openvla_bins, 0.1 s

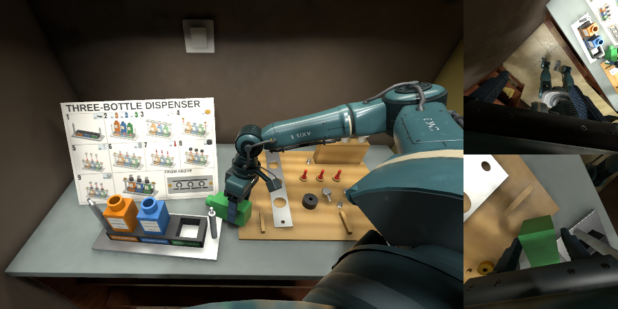R 18 149 593, -11 86 49, -48 39 -79, 70. L -381 -5 18, 0 75 66, 82 -38 43, 110. Base. Head -35 41. Camera 551, 0 -75 -66

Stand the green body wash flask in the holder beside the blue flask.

128 128 128 128 128 128 161 128 128 128 128 128 128 255 128 128 128 128 128
